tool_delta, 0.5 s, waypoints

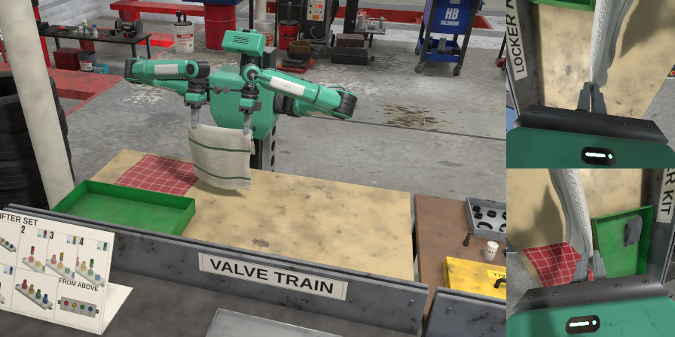R -215 747 1566, -8 96 -26, -26 -27 -93, 9. L -14 746 1517, -7 96 -25, 25 26 93, 4. Base. Camera 1094, 1 52 86, 100 -1 0

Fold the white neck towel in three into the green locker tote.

R388583496500500500496 L612416497501500500496 B500500500
